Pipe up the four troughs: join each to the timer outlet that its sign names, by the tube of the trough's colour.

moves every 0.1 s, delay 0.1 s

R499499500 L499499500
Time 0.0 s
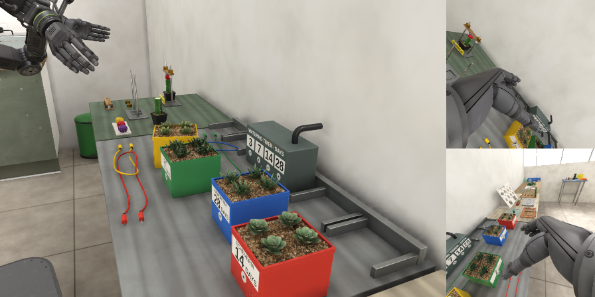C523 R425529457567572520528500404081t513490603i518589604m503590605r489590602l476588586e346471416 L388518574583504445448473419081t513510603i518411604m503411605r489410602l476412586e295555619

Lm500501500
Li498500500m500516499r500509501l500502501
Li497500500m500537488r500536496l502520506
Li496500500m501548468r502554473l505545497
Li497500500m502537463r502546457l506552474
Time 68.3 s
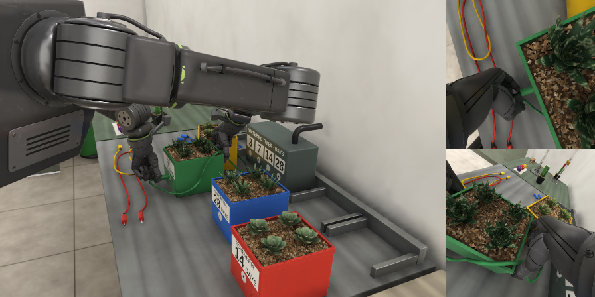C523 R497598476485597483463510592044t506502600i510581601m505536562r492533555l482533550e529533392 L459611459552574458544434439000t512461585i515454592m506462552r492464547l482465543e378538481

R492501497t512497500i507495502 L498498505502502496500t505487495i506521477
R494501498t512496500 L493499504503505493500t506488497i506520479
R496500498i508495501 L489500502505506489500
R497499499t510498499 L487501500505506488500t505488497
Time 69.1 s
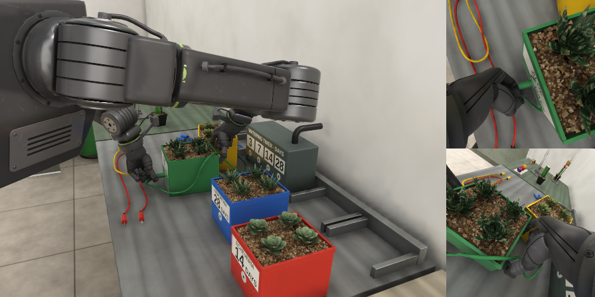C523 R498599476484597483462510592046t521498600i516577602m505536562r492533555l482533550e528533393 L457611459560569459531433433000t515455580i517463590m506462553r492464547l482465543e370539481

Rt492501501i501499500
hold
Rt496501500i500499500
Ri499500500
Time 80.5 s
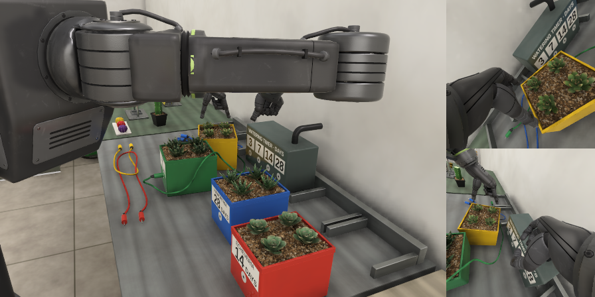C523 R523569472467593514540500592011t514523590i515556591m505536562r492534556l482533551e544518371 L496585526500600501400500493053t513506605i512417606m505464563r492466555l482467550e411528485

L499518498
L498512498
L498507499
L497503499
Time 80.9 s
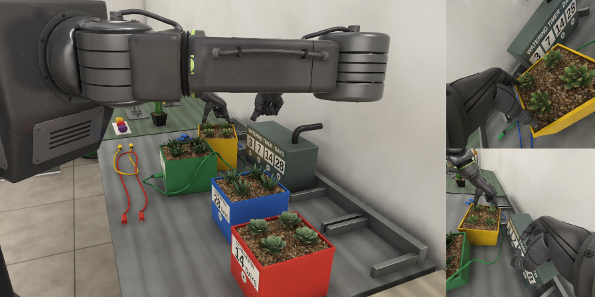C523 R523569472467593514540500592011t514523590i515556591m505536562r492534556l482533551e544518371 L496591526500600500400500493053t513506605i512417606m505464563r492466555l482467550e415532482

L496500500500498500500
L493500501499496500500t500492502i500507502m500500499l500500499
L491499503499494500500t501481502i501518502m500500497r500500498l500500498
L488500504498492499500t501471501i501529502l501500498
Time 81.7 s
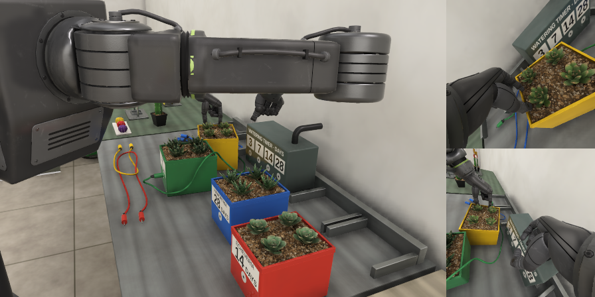C523 R524569471467593514540500592011t514523590i515556591m505536562r492534556l482533551e544518371 L492591527501600497402501479016t514479606i516436608m505463558r492466552l483467547e408532485

L476503509497484500500t499515500i497494499r500500498l500500498
L476503509497485499500t499516500i496494499m500500497r500500498
L477503507497486499500t499517500i496494499r500500498l500500498
L480503506498488499500t499515499i496495499m500499499r499499499l500499499
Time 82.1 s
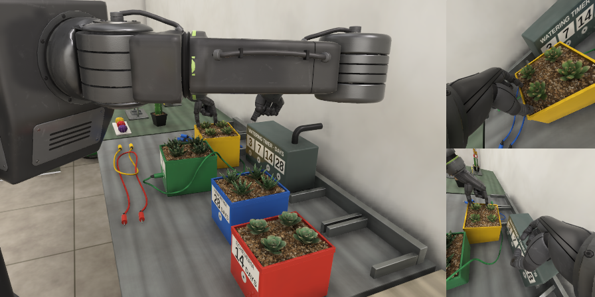C523 R524569472467593514540500592011t514523590i515556591m505536562r492534556l482533551e544518371 L486591528503600493407500463029t514486606i517425608m505463555r492466550l482466545e400529489

L483503504498490500500t498515499i495496499m500500501
L486503503499492500500t498517498m500500503r500499501l500500501
L488503503499494500500i496497499r500500502l500501502
Lt498518499i496497499m500500503r500500503l500501503
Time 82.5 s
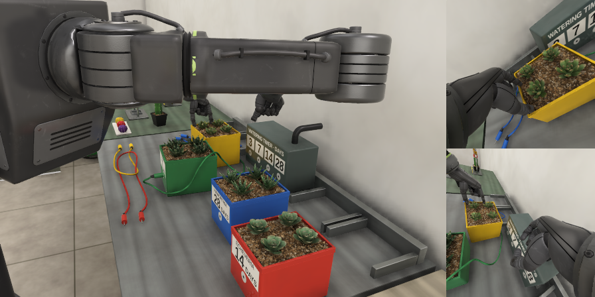C523 R524569472467593514540500592011t514523590i515556591m505536562r492534556l482533551e544518371 L482591529504600491412500453030t515485607i516422607m505463556r492465550l482466545e395528490

hold
Lt497518499i496496499m500500502r500500502
L494503501m500500502l501500501
Lt497512498i498499499
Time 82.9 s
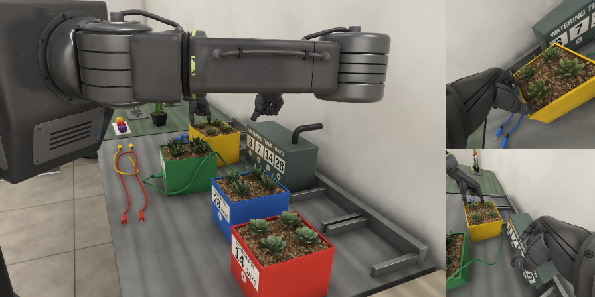C523 R523569472467593514540500592011t514523590i515556591m505536562r492534556l482533551e544518371 L481591530505599491413500451032t516487607i515423607m505463559r492465553l482467547e394527491

Lt497505499i499506500m500500499r500500499l501500500
Lt497497499i499514500m500500497r500500498l500500498
L493502501500498499500t496499500i498511501
L491502501500497499500t495505500i498505501m500500497r500500498
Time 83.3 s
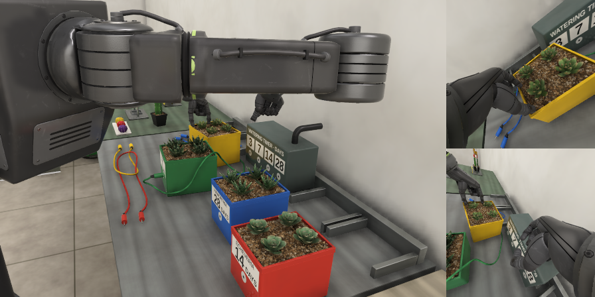C523 R523569472467593514540500592011t514523590i515556591m505536562r492534556l482533551e544518371 L481591529505599491413499451028t518486607i515428607m505463558r492465552l482467547e394527491

L489502502500495499500t495510500i498498500r500500498l500499498
L486501501499493499500t495513499i498496499m500500498r500500498
L483501501499490499500t495515499i498495499m500499498r500499498
L479501500498488499500t495516499i497495499m501500500r500499500
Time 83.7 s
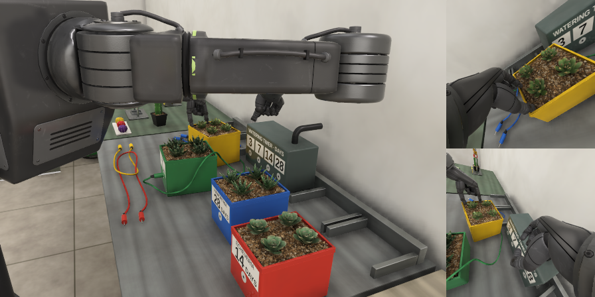C523 R524569472467593514540500592011t514523590i515556591m505536562r492534556l482533551e544518371 L479591529507599490416500446027t517484607i515426608m505463555r492466550l482466545e391526491

L477501499498486498500t495518499i497495499m500500502r500500501l500500501
L475501498498485498500t495520499i497495499r500501502l500501502e481491503
L474501497498484498500m500500503r500501502
L474501495497484498500r500500502l501501502
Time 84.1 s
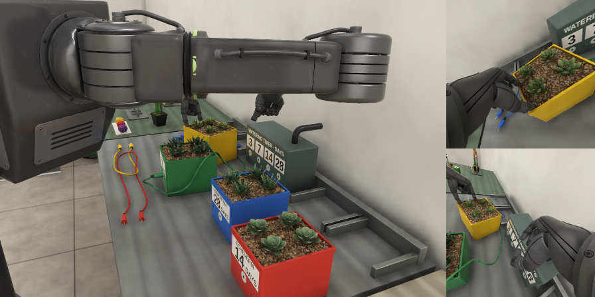C523 R524569472467593514540500592011t514523590i515556591m505536562r492534556l482533551e544518371 L474590529511599489426501433026t518482607i515423607m505463557r492466551l482466546e385524492

L474501494497484498500t495517499i498500500m500500502
L475501493498485498500t495510499i498507500m500500499
L475501491498485498500t495503499i498514500m500500498r500500498l500499498
L476501490498485497500t495502499i498515500l500500498
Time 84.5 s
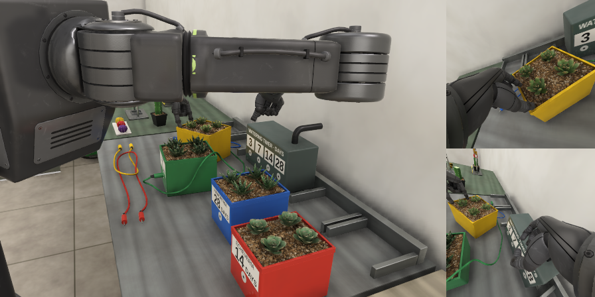C523 R524569472467593514540500592011t514523590i515556591m505536562r492534556l482533551e544518371 L467590527516598488439500420025t519481607i515424607m505463558r492465552l482467547e377522493

L476501490498484497500t494509500i498507500m500500497
L477501490498484497500t495515501i498501500r500500498l500500498
L477501489498484498500t495519500i498497499m500500498r500500498
L478502487498484497500t494521500i497495499m500499499r500499498l500499499
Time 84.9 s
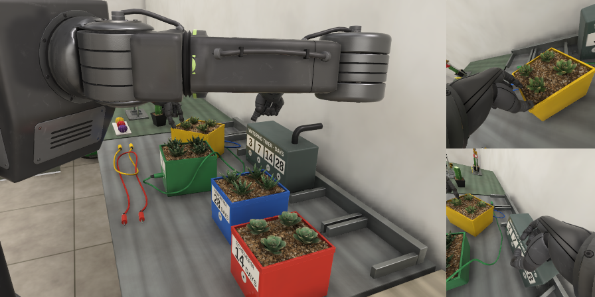C523 R524569472467593514540500592011t514523590i515556591m505536562r492534556l482533551e544518371 L461590523522597490455501411019t519477606i515428608m505463555r492466549l482466545e370524492

L478502486499484497500t494523500i497494499m500500501r499499500e486502498
L478502484499484497500t494524500i497494499m500500502r500500501l500500501e488503498
L479502483499484498500i497494499m500501503r500500502l500500502
L480503482498484498500t493526499m500500503r500501503l500501503
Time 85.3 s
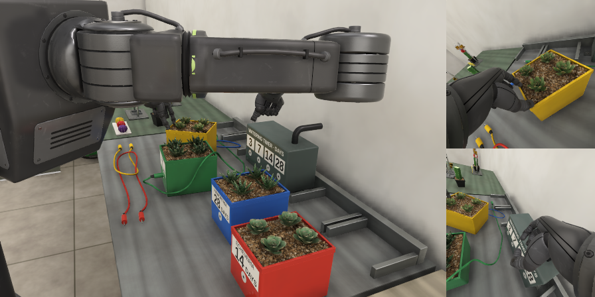C523 R524569472467593514540500592011t514523590i515556591m505536562r492534556l482533551e544518371 L456590519527596493472501404021t520477606i515423607m505463556r492465549l482466544e365524491

L481504481498484497500i497496499
L482504480499485497500t492527499m500500502r500500502
L483504479499485497500m500500502r500500502l501500501
L484504478499485498500l501500501
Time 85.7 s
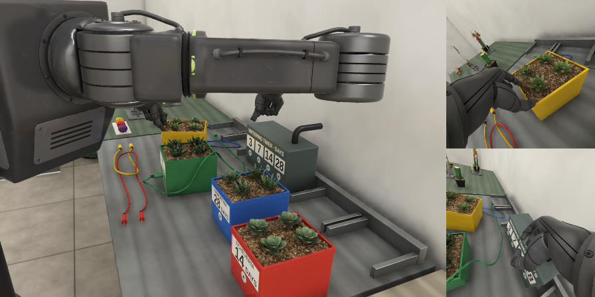C523 R523569472467593514540500592011t514523590i515556591m505536562r492534556l482533551e544518371 L451590514533595498491501400023t522477605i515420606m505463559r492466552l482467547e361527491

L485504477499484498500i498498499
L487504477499485498500m500500501r500500501l500500501
L492501480500485497500t497508499i500498500m500500503r500500502l500500501e507506500
L494501480500485497500l500500501e514493504
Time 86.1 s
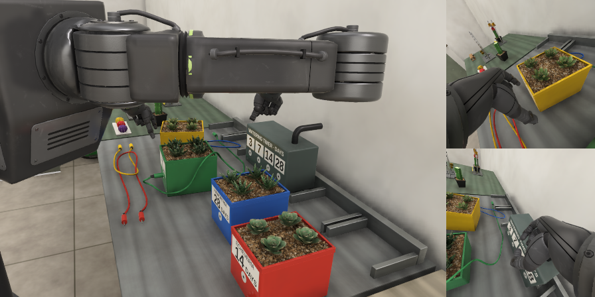C523 R523569472467594514540500592011t514523590i515556591m505536562r492534556l482533551e544518371 L446591507536593504510500400049t513502605i513418605m505463560r492466553l482467548e360530490

L495501480500486498500i500499500l500500501e526470509
L495500481500487499500l500500501e538455510
L495499485500489501500e539452508
L495498489500490501500e536459503
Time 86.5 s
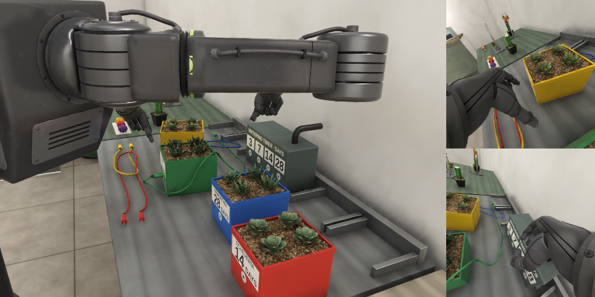C523 R523569472467594514540500592011t514523590i515556591m505536562r492534556l482533551e544518371 L445591500537592510526500403053t512505605i513416605m505463563r492466555l482467549e367523492

L495498492500493501500e525471501
L496499495500495501500e516484500
Le508492500
hold
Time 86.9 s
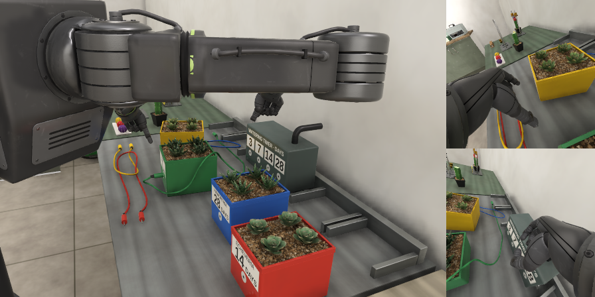C523 R523569472467593514540500592011t514523590i515556591m505536562r492534556l482533551e544518371 L444591498535593513534500406053t512505605i513416605m505463563r492466555l482467550e377512493

hold
hold
L500489499500501500500
L501481499499503500500
L503479500496507501500
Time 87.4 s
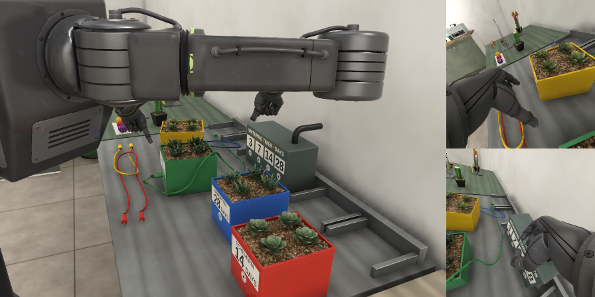C523 R523569472467593514540500592011t514523590i515556591m505536562r492534556l482533551e544518371 L444590498535593513534500406053t512505605i513416605m505463563r492466555l482467550e377510493

L504486501493512503500
L505491503492515504500
L506494504492517505500e490487498
L506495503492517505500
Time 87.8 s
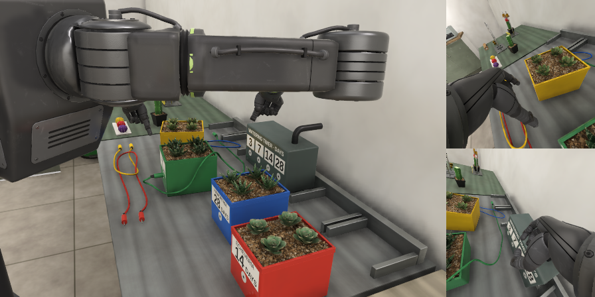C523 R523569472467593514540500592011t514523590i515556591m505536562r492534556l482533551e544518371 L445585498533594503523495403053t512505605i513416605m505463563r492466555l482467550e373506492

L507495503492517505500e495493498
L506495502493517506500e494499499
L506495503493517506500e497501499
L506495503494517506500
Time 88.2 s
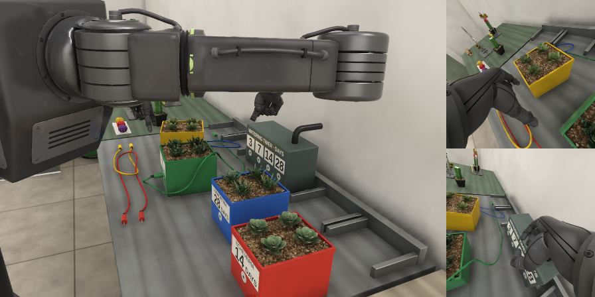C523 R523569472467593514540500592011t514523590i515556591m505536562r492534556l482533551e544518371 L448583499526596487503486401053t512505605i513416605m505463563r492466555l482467550e370503492

L507496502494516506500
L507496501494516506500
L506497501495514506500
L505503501496512505500
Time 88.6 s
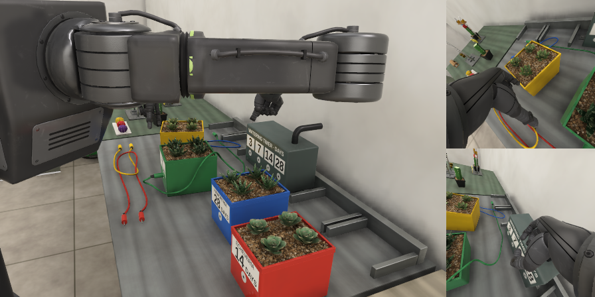C523 R523569472467593514540500592011t514523590i515556591m505536562r492534556l482533551e544518371 L450582500515596476485478404053t512505605i513416605m505463563r492466555l482467550e371502491

L503510501497509504500
L501515500498506502500
L500516500
L499513499e503513502
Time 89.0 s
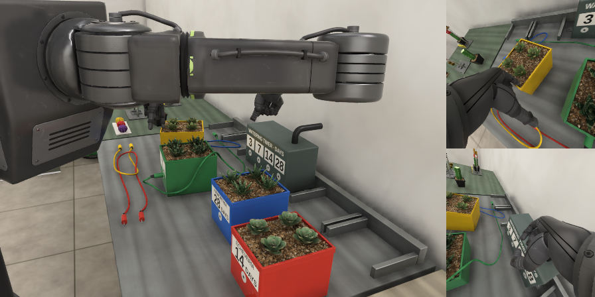C523 R523569472467593514540500592011t514523590i515556591m505536562r492534556l482533551e544518371 L451585500506595470474472407053t512505605i513416605m505463563r492466555l482467550e374503492

L499509499e501513502
L498504497e497512502
L497501494e497507501
L495500490e498502500
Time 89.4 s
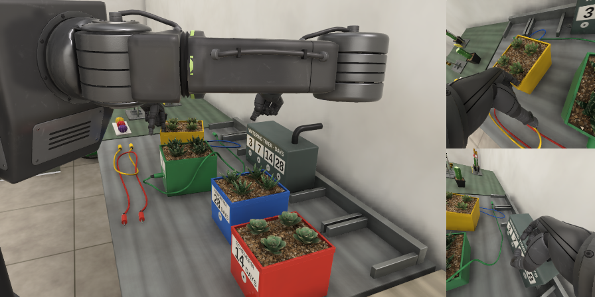C523 R523569472467594514540500592011t514523590i515556591m505536562r492534556l482533551e544518371 L451588500506595470474472408053t512505605i513416605m505463563r492466555l482467550e373507492

L494501487
L493500485
L493500483i499508502
L494500484i499513504
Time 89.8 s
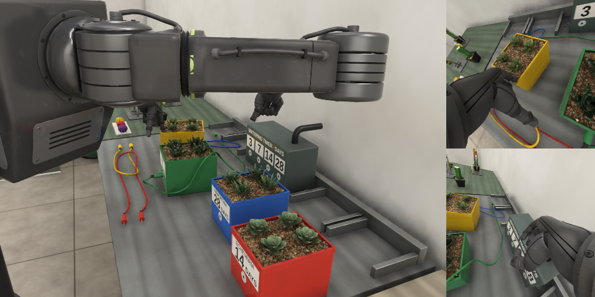C523 R523569472467593514540500592011t514523590i515556591m505536562r492534556l482533551e544518371 L450588497506595470474473407058t512505605i514406602m505463563r492466555l482467550e372507492

L494500486i498518506
Li498523507
Li498526507
Li498528507
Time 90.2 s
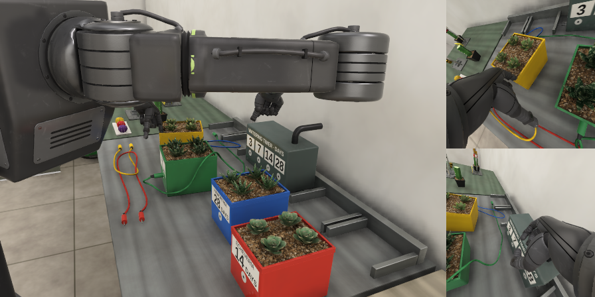C523 R523569472467593514540500592011t514523590i515556591m505536562r492534556l482533551e544518371 L449588494507595471473473407059t512505605i514403600m505463563r492466555l482467550e371507492

Li498528506
Li498528505
Li499527504
Li499526503
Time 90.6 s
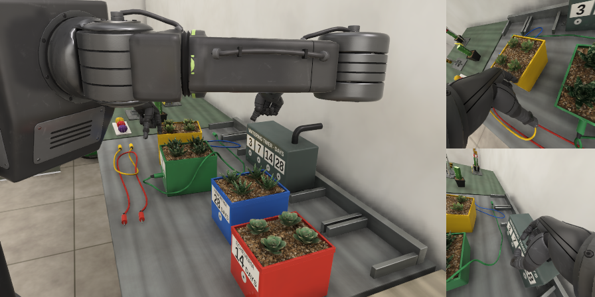C523 R523569472467593514540500592011t514523590i515556591m505536562r492534556l482533551e544518371 L449588493507595471473473407055t512505605i513412604m505463563r492466555l482467550e371507492

Li500525502
hold
hold
hold
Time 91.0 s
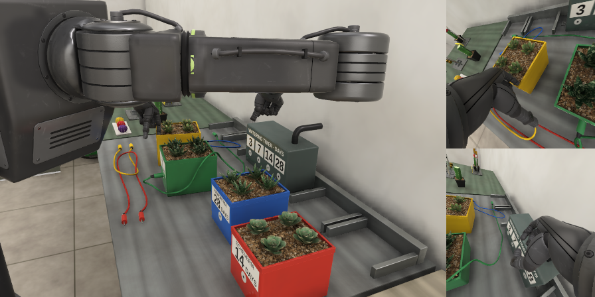C523 R523569472467593514540500592011t514523590i515556591m505536562r492534556l482533551e544518371 L449588493507595471473473407052t512505605i512419606m505463563r492466555l482467550e371507492

L498500496i500517502
hold
Li500513501
Li500512501
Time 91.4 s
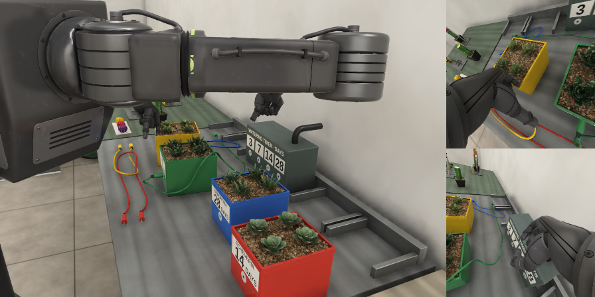C523 R523569472467593514540500592011t514523590i515556591m505536562r492534556l482533551e544518371 L449588493507595471474473407050t512505605i512423607m505463563r492466555l482467550e371507492

L497500494i500510501
L496500491i500509501
L495500487i500508501
L494500483i500510501
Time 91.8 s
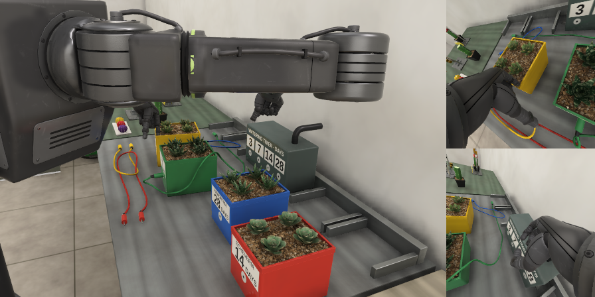C523 R523569472467593514540500592011t514523590i515556591m505536562r492534556l482533551e544518371 L448588492507595470474473407051t512505605i512420606m505463563r492466555l482467550e371507492

L493500479i500511501
L493500476i500513502
L492500476e502500500
L493500477i499520504e504499500
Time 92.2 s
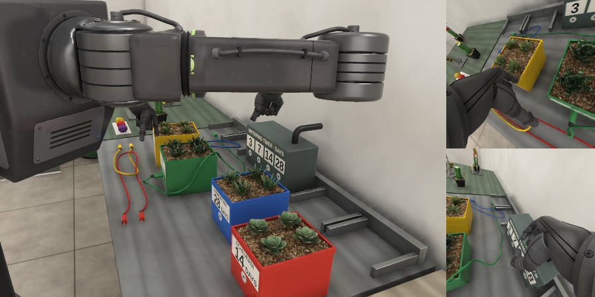C523 R523569473467593514540500592011t514523590i515556591m505536562r492534556l482533551e544518371 L447588487507595471474473407056t512505605i513410603m505463563r492466555l482467550e370507492

L494500481i499523505
L495500485i499525505
L496498491i499526505
L498495495i499528505
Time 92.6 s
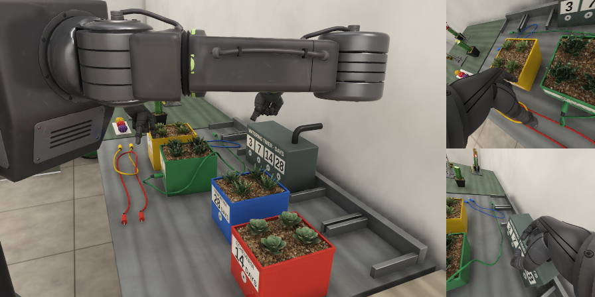C523 R523569472467593514540500592011t514523590i515556591m505536562r492534556l482533551e544518371 L446588482507595471474473407056t512505605i513409603m505463563r492466555l482467550e370507492

L498487497i499528504
L498478497i500526503
L498466496
L499462499i500491499
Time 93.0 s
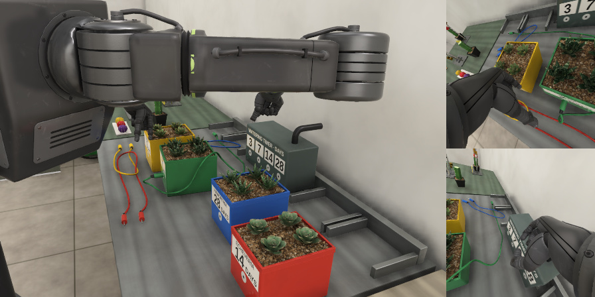C523 R523569472467593514540500592011t514523590i515556591m505536562r492534556l482533551e544518371 L445585481506595470474473408044t512505605i512433608m505463563r492466555l482467550e369505492

L500472500i500481498e496483496
Li500481498
Li500489498
hold
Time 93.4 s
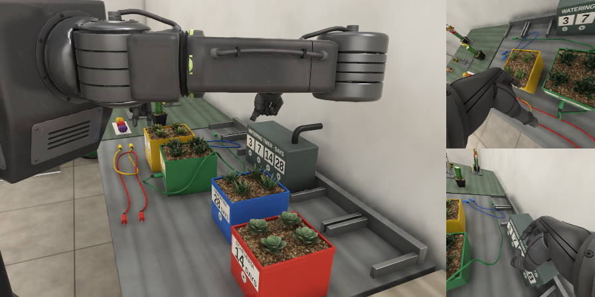C523 R523569472467593514540500592011t514523590i515556591m505536562r492534556l482533551e544518371 L445575481506595470474473408051t512505605i512421606m505463563r492466555l482467550e367500490

hold
hold
B501505499
B504512497
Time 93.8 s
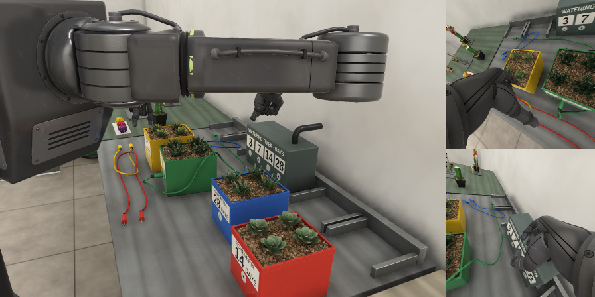C523 R523569472467593514540500592011t514523590i515556591m505536562r492534556l482533551e544518371 L445575481506595470474472408053t512505605i512416605m505463563r492466555l482467550e367499490

B507521495
L497500503500500500500 B510528493
B512536492
B514543490
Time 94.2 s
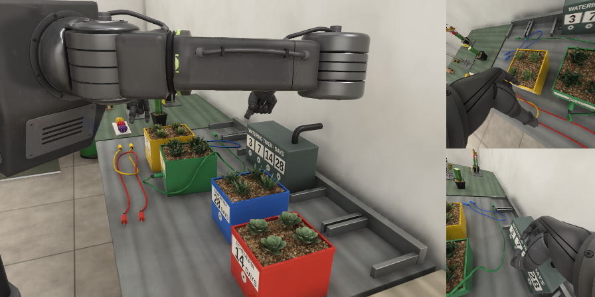C523 R519569478467593514541500591011t514523590i515556591m505536562r492534556l482533551e539518376 L441575488505595470472472408053t512505605i512416605m505463563r492466555l482467550e363499497

B516550488
L498500499 B519555487
B521560486
B522564485
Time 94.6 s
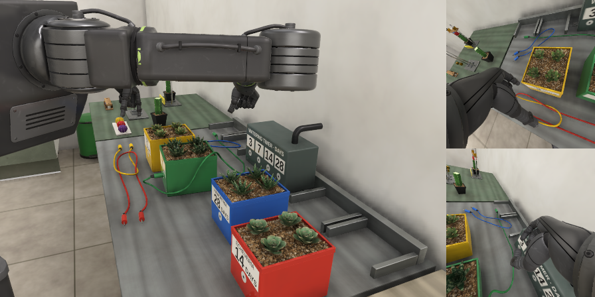C523 R508569491468593516544500590011t514523590i515556591m505536562r492534556l482533551e525518388 L431575504504595470469473409053t512505605i512416605m505463563r492466555l482467550e354499515

B522567484
B523569484
B524570484
B524570484
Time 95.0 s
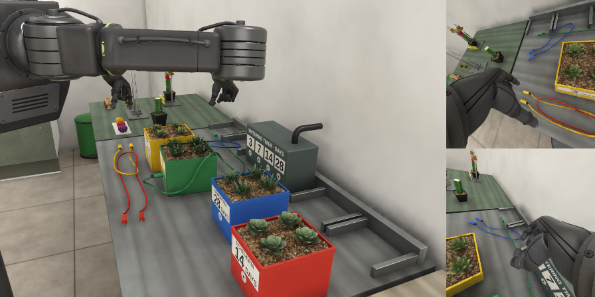C523 R494569510469593517548500587011t514523590i515556591m505536562r492534556l482533551e507518405 L418575526503595470465473410053t512505605i512416605m505463563r492466555l482467550e343499540

B523569484
B523567484
B522563485
B520559486
